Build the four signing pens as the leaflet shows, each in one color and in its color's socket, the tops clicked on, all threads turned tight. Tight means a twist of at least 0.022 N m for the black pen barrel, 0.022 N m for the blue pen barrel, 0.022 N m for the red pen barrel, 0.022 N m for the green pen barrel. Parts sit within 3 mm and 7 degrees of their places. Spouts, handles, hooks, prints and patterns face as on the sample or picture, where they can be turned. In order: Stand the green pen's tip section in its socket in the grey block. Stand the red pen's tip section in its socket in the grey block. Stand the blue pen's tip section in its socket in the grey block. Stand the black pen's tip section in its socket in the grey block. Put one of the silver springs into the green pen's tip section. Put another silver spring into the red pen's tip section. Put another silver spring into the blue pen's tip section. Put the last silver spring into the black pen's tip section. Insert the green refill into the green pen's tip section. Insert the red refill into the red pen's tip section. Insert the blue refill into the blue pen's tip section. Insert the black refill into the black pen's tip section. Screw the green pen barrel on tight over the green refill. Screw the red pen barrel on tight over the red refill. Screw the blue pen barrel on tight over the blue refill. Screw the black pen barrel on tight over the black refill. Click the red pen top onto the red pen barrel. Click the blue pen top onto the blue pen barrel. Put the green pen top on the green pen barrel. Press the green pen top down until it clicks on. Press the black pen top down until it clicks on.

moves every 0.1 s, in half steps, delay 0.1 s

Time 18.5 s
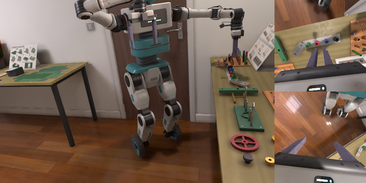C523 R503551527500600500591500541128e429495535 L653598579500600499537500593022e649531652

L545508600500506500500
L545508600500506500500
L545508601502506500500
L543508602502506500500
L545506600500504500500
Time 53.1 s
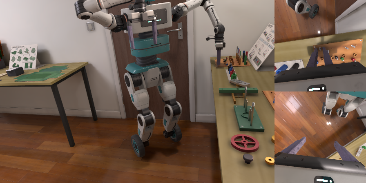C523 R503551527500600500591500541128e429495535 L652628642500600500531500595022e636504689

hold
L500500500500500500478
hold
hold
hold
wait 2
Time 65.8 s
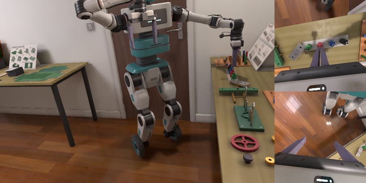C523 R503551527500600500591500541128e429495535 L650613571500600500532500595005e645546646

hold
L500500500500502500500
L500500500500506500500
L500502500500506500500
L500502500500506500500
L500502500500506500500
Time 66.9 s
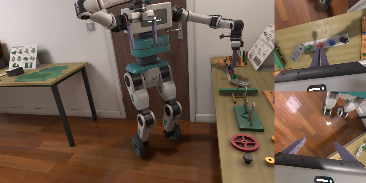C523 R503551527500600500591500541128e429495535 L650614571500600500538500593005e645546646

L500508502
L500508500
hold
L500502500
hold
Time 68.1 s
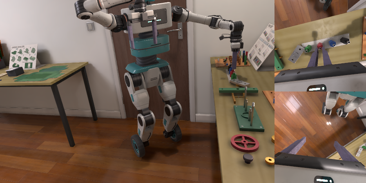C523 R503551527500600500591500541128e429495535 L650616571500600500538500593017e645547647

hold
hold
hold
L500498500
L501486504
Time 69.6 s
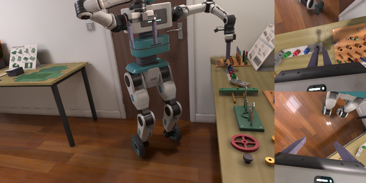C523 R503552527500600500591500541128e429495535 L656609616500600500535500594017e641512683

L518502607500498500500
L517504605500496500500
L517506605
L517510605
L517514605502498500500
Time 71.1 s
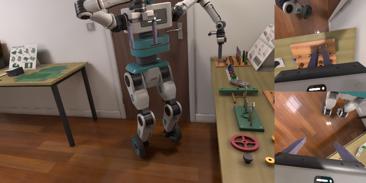C523 R503551527500600500591500541128e429495535 L665624669500600500531500595017e629496696

L500508500
L500518500
L500522500
L500520500
hold
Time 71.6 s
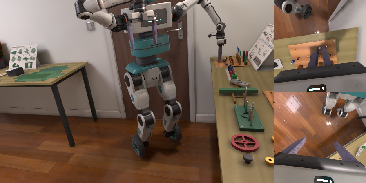C523 R503551527500600500591500541128e429495535 L665627669500600500531500595017e630498695

L500504500
hold
hold
L500500498500500500483
hold
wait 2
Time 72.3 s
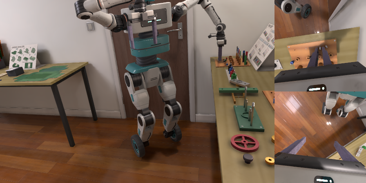C523 R503551527500600500591500541128e429495535 L665628669500600500531500595017e631499695

hold
hold
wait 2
L500484500
L499466494
L497446470
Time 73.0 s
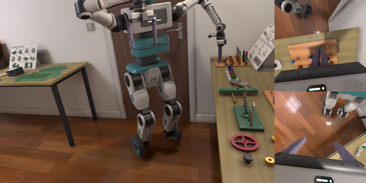C523 R503551527500600500591500541128e429495535 L665626669500600500531500595005e629497696

L492436447
L490442425
L490456410
L488468401e520520486
L487476399
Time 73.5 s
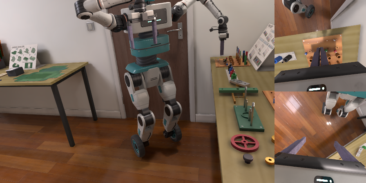C523 R503551527500600500591500541128e429495535 L663612653500600500531500595005e628493694

L487482397
L487486397
L487488395
L487490395
L487492397
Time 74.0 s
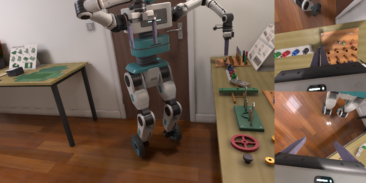C523 R503551527500600500591500541128e429495535 L659607622500600500531500595005e640509685

L487494397
L487498395
L487504399
L490516414
L492528434
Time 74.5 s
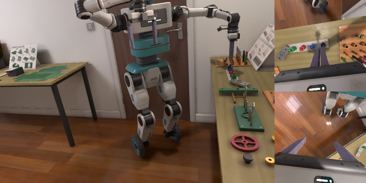C523 R503551527500600500591500541128e429495535 L656606596500600500531500595005e646531670

L495530462
L497524486
L500516498
L500510500
L500506500
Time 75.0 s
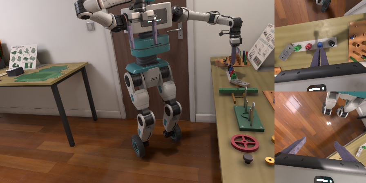C523 R503551527500600500591500541128e429495535 L655613587500600500531500595005e646540661

hold
hold
L500502502
hold
L500500500
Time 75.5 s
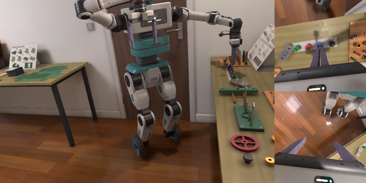C523 R503551527500600500591500541128e429495535 L655613587500600500531500595005e646540661

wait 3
L498500500
L498502498500502500500
hold
L500502500
L500504500
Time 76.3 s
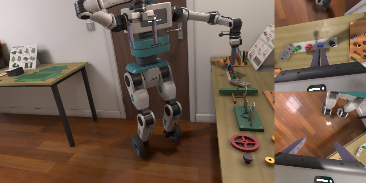C523 R503551527500600500591500541128e429495535 L655614587500600500532500595005e646541661

hold
L500506500
L500508500
L500510500
L500508500
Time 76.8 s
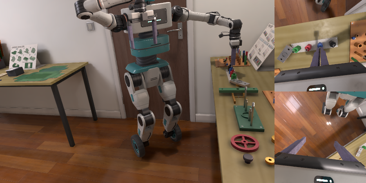C523 R503551527500600500591500541128e429495535 L655616587500600500532500595005e646541661

hold
hold
hold
L500500500500500500512
hold
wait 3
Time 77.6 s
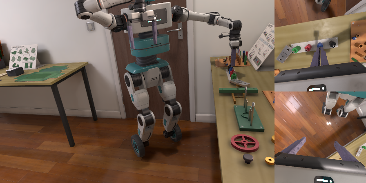C523 R503551527500600500591500541128e429495535 L655616587500600500532500595017e646542661

hold
hold
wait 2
L500498502
L501484506
L503470516
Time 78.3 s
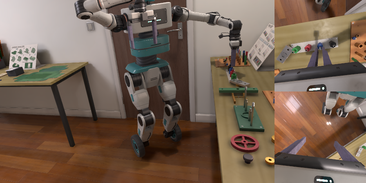C523 R503551527500600500591500541128e429495535 L655616587500600500532500595017e646541662

L507466548
L509470582
L513480601
L514492607
L514500609e469394565
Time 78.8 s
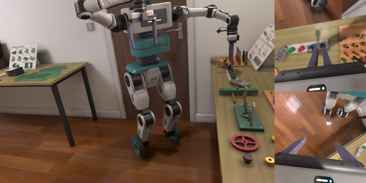C523 R503551527500600500591500541128e429495535 L657609606501600500532500595017e644518679

L514502609e463406554
L516502609e461412540
L514504611e459424534
L514504609
L514504607
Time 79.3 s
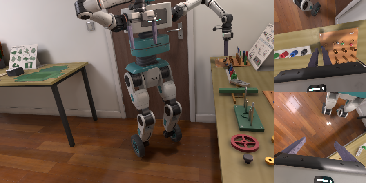C523 R503551527500600500591500541128e429495535 L660609633500600500532500595017e635499689

L514508609
L516514609
L516520607
L513528601
L511540581
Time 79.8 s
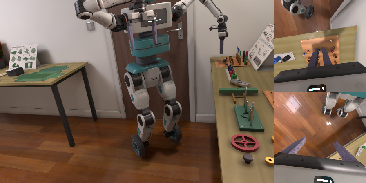C523 R503552527500600500591500541128e429495535 L665613665500600499532501595017e624490698

L509548559
L504542532
L500528512
L500514502
hold
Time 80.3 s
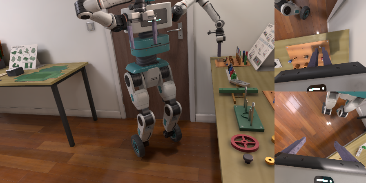C523 R503551527500600500591500541128e429495535 L666623676500600500532500595017e627495698

L500500500
hold
L500502500
L500510500
L500518500
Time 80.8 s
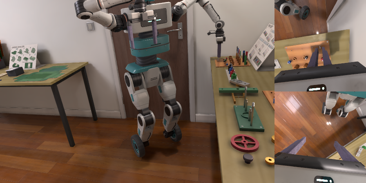C523 R503551527500600500591500541128e429495535 L666624677500600500532500595017e627496698

L500520500
L500518500
L500512500
hold
hold
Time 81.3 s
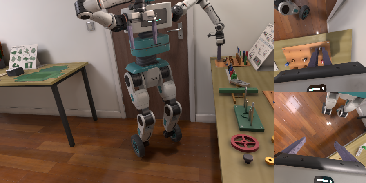C523 R503551527500600500591500541128e429495535 L666628676500600500532500595017e629498697

hold
L500498500500500500483
hold
L500500500
hold
hold
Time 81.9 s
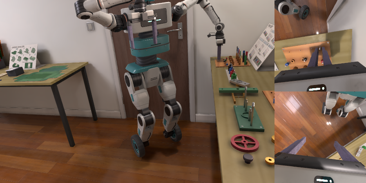C523 R503551527500600500591500541128e429495535 L666628676500600500532500595009e629498697

hold
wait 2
L500484498
L501464492
L497444470
L494434444
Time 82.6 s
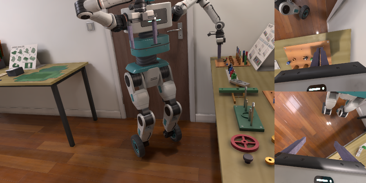C523 R503551527500600500591500541128e429495535 L666623675500600500532500595005e626494698

L491440420
L490454404
L491468398
L491476394
L490482392
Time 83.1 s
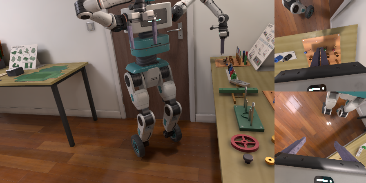C523 R503551527500600500591500541128e429495535 L664609651500600500532499595005e629492693

L490486392
L490490390
L488492392
L490496392
L491502394
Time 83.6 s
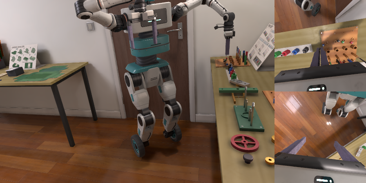C523 R503551527500600500591500541128e429495535 L661606624500600500532500595005e638503686

L491514408
L493526428
L496530458
L499526484
L500516498
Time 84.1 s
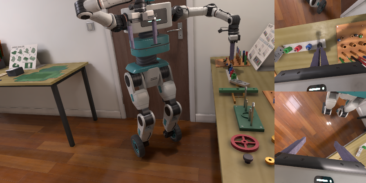C523 R503551527500600500591500541128e429495535 L660611602500600500532500595005e645528674

L500510502
hold
L500502500
hold
L500502500
hold
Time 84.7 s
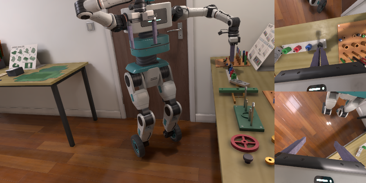C523 R503551527500600500591500541128e429495535 L660613602500600500532500595005e645528674

hold
hold
L500500500500502500500
L500500500500504500500
L500500500500506500500
L500502500500506500500
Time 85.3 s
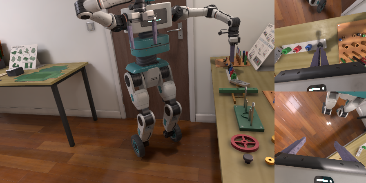C523 R503551527500600500591500541128e429495535 L660613602500600500533500594005e645528674

L500502500500504500500
L500502500
L500504500
L500508500
L500510500
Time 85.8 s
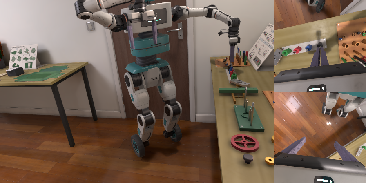C523 R503551527500600500591500541128e429495535 L660614602500600500536500593005e645529674

L500510500
L500508500
hold
hold
hold
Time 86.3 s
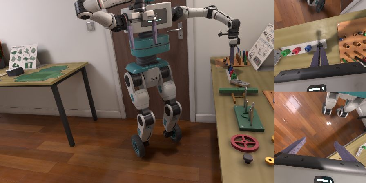C523 R503551527500600500591500541128e429495535 L660616602500600500536500593005e645529674

L500500500500500500512
hold
hold
hold
hold
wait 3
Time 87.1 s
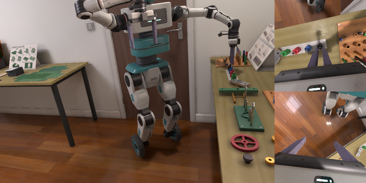C523 R503551527500600500591500541128e429495535 L660616602500600500536500593017e645529674

L500498500
L500484502
L505466505
L522446520
L542434539
L561442554
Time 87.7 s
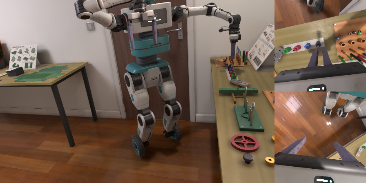C523 R503552527500600500591500541128e429495535 L663607605500600500536500593017e645525676

L573458564
L578472571e485460527
L576480571
L569492563
L557504553
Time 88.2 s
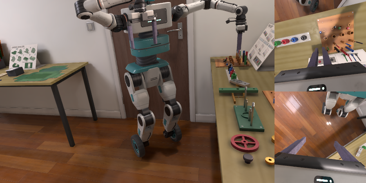C523 R503551527500600500591500541128e429495535 L683598623500600499536501593017e641511683

L536514530
L514520512
L503514504
L500504502
L500500500
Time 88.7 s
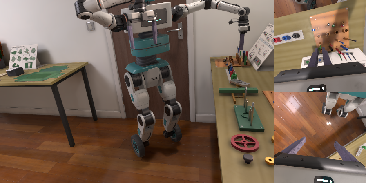C523 R503551527500600500591500541128e429495535 L689601629500600500536500593017e641511683

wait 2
L500508500
L500516500
L500528500
L500534500
L500530500
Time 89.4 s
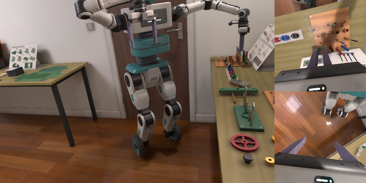C523 R503551527500600500591500541128e429495535 L689605629500600500536500593017e642513682

L500518500
L500508500
hold
hold
L500500500500500500483
hold
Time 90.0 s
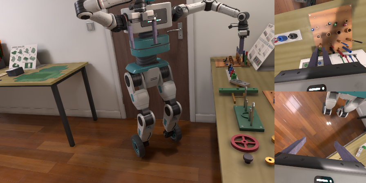C523 R503551527500600500591500541128e429495535 L689609629500600500536500593017e642514682

hold
hold
hold
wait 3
L500486498
L500466498
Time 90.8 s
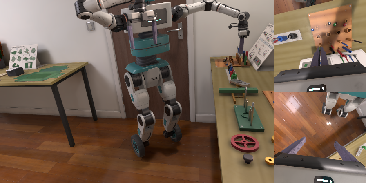C523 R503551527500600500591500541128e429495535 L689609629500600500536500593005e642514682

L500436498
L500414498
L495402497
L490406488
L476428460
